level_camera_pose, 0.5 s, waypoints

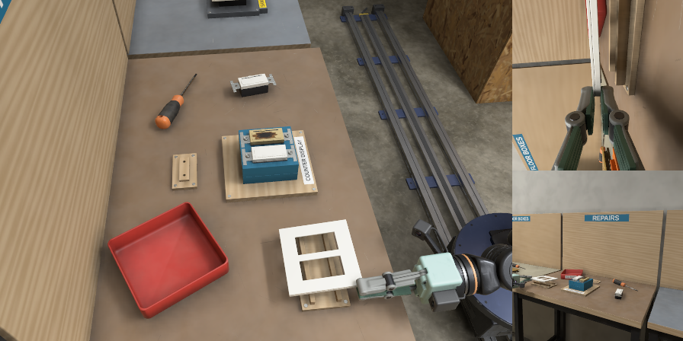R 173 653 294, -99 10 -10, 10 99 1, 7. Base. Camera 700, 0 77 63, 100 0 0
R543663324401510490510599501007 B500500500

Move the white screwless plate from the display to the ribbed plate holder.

R543666323401511489511599501000
